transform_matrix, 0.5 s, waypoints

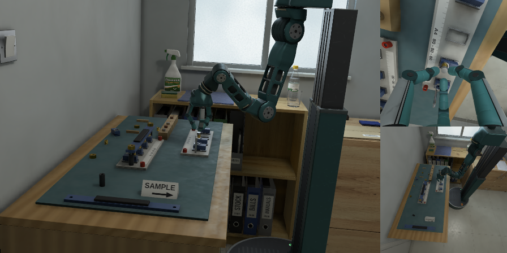R 414 121 945, 3 1 -100, -96 27 -3, 21, tips 0 -19 152, 17 10 152, -16 9 152. Base. Camera 302 1755 1409, 9 -96 -27, -99 -10 5
matrix: -0.273 -0.962 0.029 0.414 -0.962 0.273 0.006 0.121 -0.014 -0.026 -1.000 0.945; gripper: 0.021; thumb: 0.000 -0.019 0.152; index: 0.017 0.010 0.152; middle: -0.016 0.009 0.152
base: 0.000 0.000 0.000

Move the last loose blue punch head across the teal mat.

matrix: -0.639 -0.747 0.184 0.456 -0.751 0.658 0.061 0.130 -0.167 -0.099 -0.981 0.991; gripper: 0.049; thumb: 0.000 -0.033 0.153; index: 0.029 0.017 0.153; middle: -0.029 0.016 0.153
